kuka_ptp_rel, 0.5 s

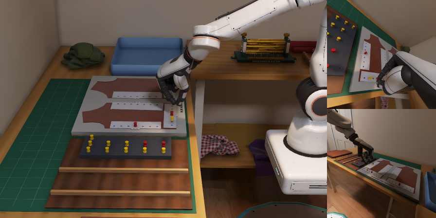R joints 1 -7 126 -54 49 38, 518 -101 104, -15 -18 -97, 86 -50 -4, 0, tips 22 55 174, 24 74 175, 9 62 102, -14 57 91, -31 56 82. Torso joints 347. Base. Camera 562 1293 785, 0 -89 -46, -100 0 1

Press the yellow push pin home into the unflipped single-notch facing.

PTP_REL {A1 6.19, A2 -3.01, A3 3.33, A4 16.86, A5 -12.11, A6 -17.76}
GRIP(5.8)
SET_thumb({thumb_x 0.3, thumb_y -1.7, thumb_z 0.4})
SET_index({index_x -1.1, index_y 2.9, index_z 1.2})
